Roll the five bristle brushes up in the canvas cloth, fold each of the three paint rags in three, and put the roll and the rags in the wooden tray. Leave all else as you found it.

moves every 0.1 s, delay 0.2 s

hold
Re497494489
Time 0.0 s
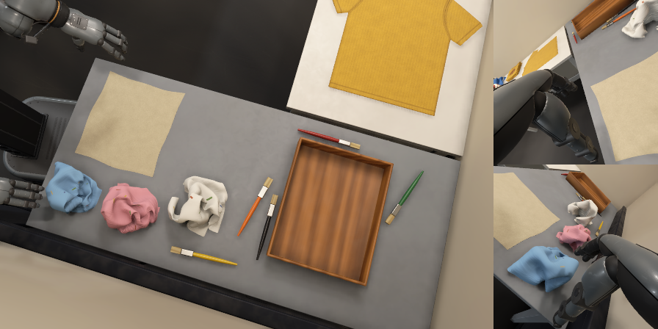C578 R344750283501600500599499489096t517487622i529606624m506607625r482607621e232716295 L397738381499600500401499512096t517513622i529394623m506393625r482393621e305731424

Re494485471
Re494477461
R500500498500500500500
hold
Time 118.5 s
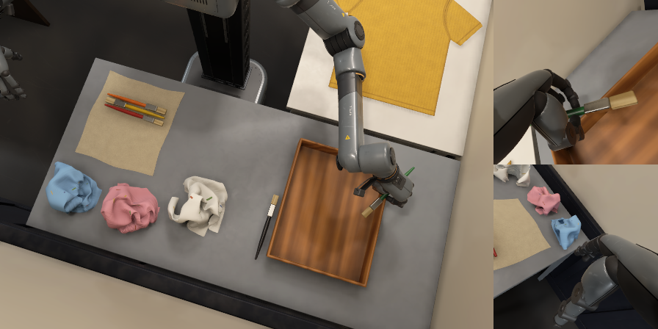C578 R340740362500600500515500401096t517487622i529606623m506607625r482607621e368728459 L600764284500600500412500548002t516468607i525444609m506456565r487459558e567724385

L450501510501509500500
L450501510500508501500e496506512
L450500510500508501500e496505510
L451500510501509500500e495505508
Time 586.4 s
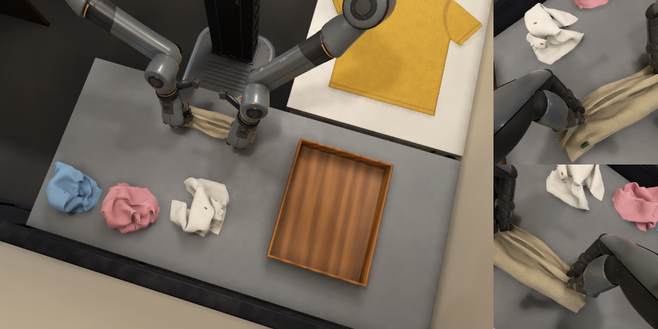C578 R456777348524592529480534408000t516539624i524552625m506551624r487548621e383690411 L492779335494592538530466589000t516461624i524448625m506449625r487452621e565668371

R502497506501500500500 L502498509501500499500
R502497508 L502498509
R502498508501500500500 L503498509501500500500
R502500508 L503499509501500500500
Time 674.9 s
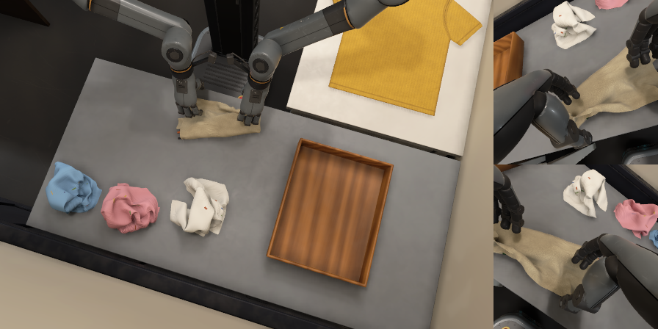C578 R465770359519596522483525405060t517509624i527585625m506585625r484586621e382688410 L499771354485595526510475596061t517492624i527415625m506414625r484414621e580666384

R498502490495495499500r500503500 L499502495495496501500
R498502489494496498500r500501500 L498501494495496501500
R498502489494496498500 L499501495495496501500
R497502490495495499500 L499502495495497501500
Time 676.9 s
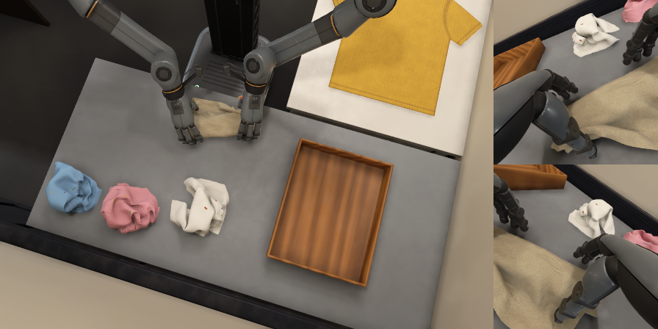C578 R462781342522597501508499400092t517492623i528600625m506601625r483601621e384694414 L497783345477597497492501600092t517508623i529399625m506399625r483399621e575683389

R500504500 L500504500
L500502500
hold
hold
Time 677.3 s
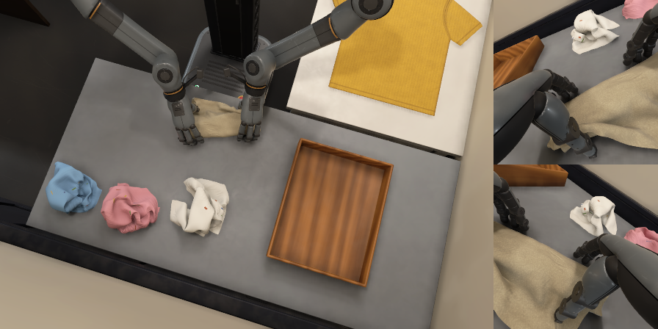C578 R462785342522597501508499400092t517492623i528600625m506601625r483601621e386696415 L497786345477597497492501600092t517508623i529399625m506399625r483399621e574685389

hold
hold
L500499500504499500500
L500497499508499501500
L500495499510500501500r500501500
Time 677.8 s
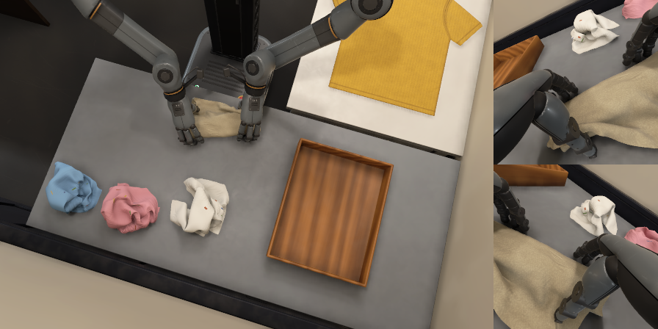C578 R462785342522597501508499400092t517492623i528600625m506601625r483601621e386696415 L497786345478597497492502600092t517508623i529399625m506399625r483399621e574685389

L500495500511500501500r500502500
L500495499510500501500
L500496499509500501500
L500497500
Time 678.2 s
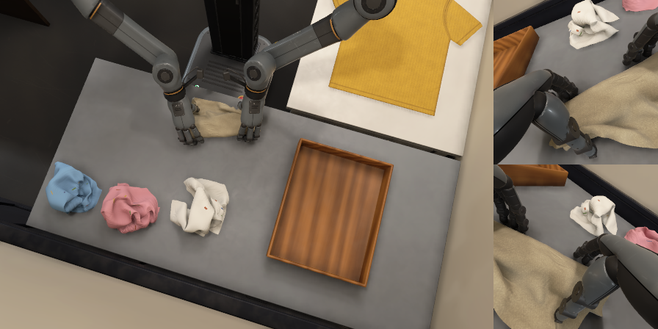C578 R462785342522597501508499400092t517492623i528600625m506601625r483601621e386696415 L497784345477597510491488599092t517508623i529399625m506399625r482398621e574681386

L500499500502500500500
Lr500499500
hold
Lt500497500i500503500m500502500r500504500
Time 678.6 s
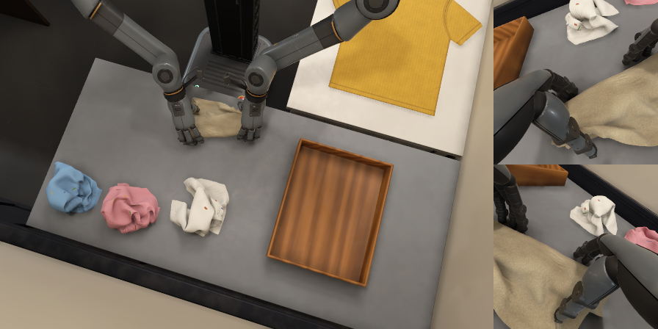C578 R462785342522597501508499400092t517492623i528600625m506601625r483601621e386696415 L497783345476595518491480597092t517508623i529399625m506399625r483400621e574678384

L500499498503500500500t500491500i499508500m500508500r501509500
L501498496506500501500t500488500i499511500m500512500r501513500
L500497495508500501500t500489500i499511500m500512500r501511500
L500497494509500501500t500498500i500501500m500501500r500504500
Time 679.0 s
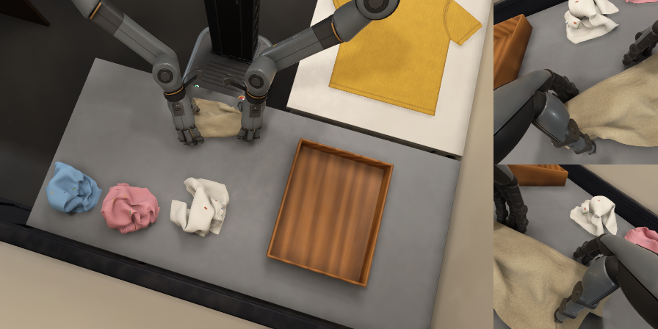C578 R462785342522597501508499400092t517492623i528600625m506601625r483601621e386696415 L497783345475595521491476597080t517501624i528405625m506404625r483406621e574677384

L500498494508500500500t501486500i499507500m500504500r500504500
L501499495506500500500t501475498i499514499m500507499r500504500
L501499496505500500500t502470496i499517499m500510499
L501500496504500500500t501477495i499515498m500512499r501507500e495493492
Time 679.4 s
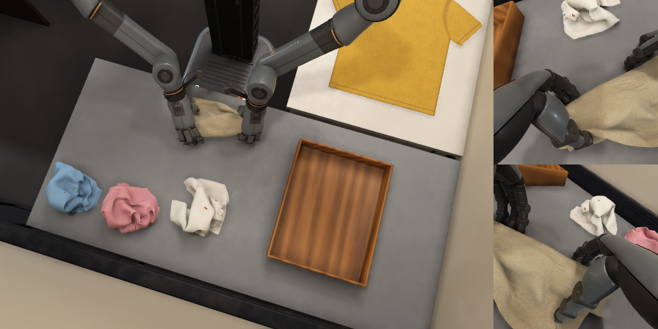C578 R462785342522597501508499400092t517492623i528600625m506601625r483601621e386696415 L497782343474591532492465593060t517489624i527414625m506412625r484414621e573673380

L500500496504500500500t500491498i499509499m500511500r501511500
L499500496503500500500t498518503i501494501m500502501r500504500
L500500497t499526504i501486502m500492501r500495500
Lt499524503i501485501m500489501r499491500
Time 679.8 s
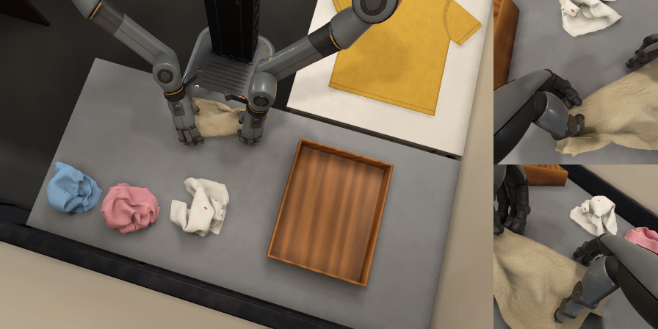C578 R462785342522597501508499400092t517492623i528600625m506601625r483601621e386696415 L497782342474589538492459591019t518464620i526432623m506426624r485424621e571671377

Lt500513500m500493500
L500500500
hold
L500500500499500500500
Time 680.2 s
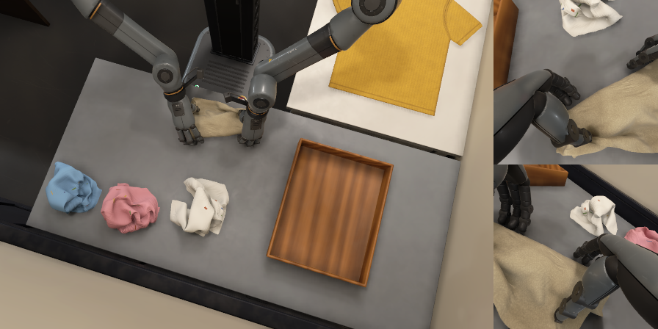C578 R462785342522597501508499400092t517492623i528600625m506601625r483601621e386696415 L497782341474589538492458591059t517491624i527416625m506416625r484416621e570670376

L500502501495500500500
L500504502491500499500
L499504503490500499500
L499503503491500500500r500499500
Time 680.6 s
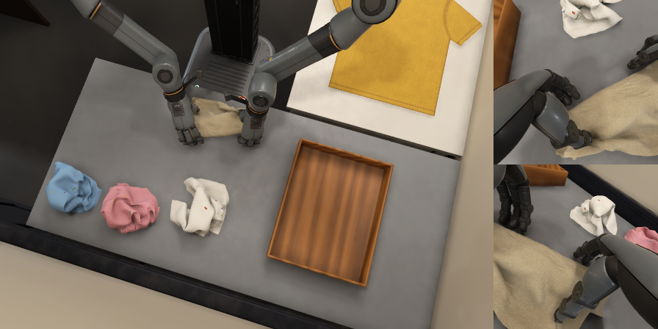C578 R462785342522597501508499400092t517492623i528600625m506601625r483601621e386696415 L497783341474590534492463592060t517492623i527415625m506415625r484415621e571671377

L500502502494500500500
hold
hold
L500501501498500500500t500502500i500498500m500497500r500496500
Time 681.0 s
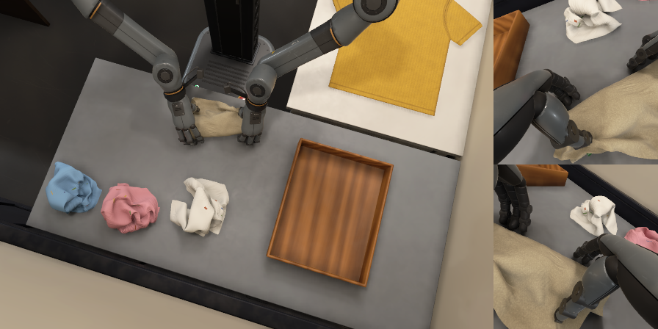C578 R462785342522597501508499400092t517492623i528600625m506601625r483601621e386696415 L497784341475594524491473596060t517492623i527415625m506415625r484416621e572676381

L500501502496500500500t500508500i501492500m500491500r499490500
L500502504495500500500t500513500i501488500m500488500r498483500
L500503504494500500500t500513500m500490500r498483499
L500504504493500499500m500494500r499485499
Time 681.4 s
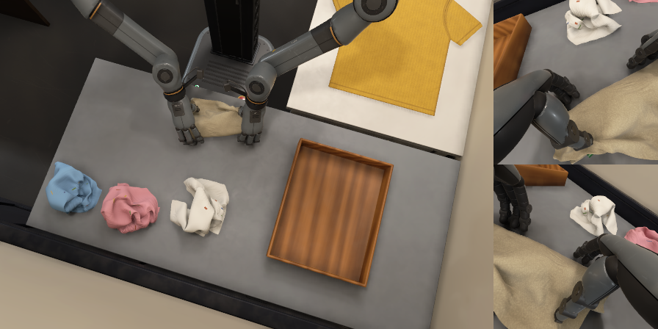C578 R462785342522597501508499400092t517492623i528600625m506601625r483601621e386696415 L497784342476595520491478597070t517496624i528410625m506410625r484412621e573677382

L500505503494500499500t500501500m500498500r499488499
L500504503494500500500
L500504504494500500500t500498500r500497500
L500504505494500500500
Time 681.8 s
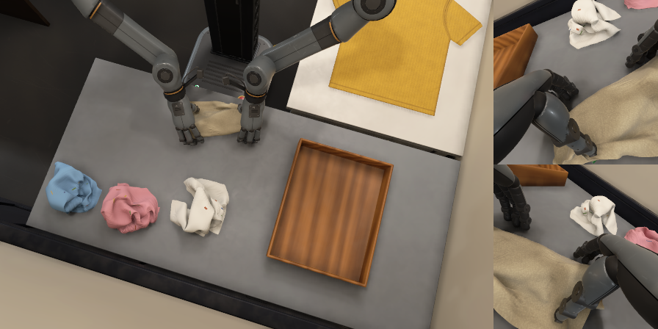C578 R462785342522597501508499400092t517492623i528600625m506601625r483601621e386696415 L497785343477597510491488599087t517506624i528403625m506402625r482396620e574680385

L500504505493501500500t499499500r500505500
L500503505494501500500t499499500m500501500r501508501
L500504505495500500500
Lt498499500
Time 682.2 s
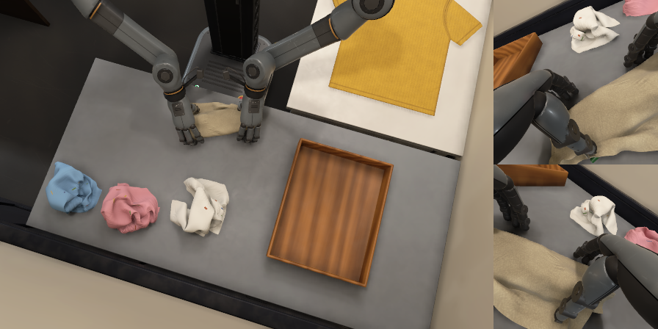C578 R462785342522597501508499400092t517492623i528600625m506601625r483601621e386696415 L496785344478597500491498600086t518505623i528403625m506402625r482397620e574684389

Lr500502500
L501504500
hold
Lt497498500
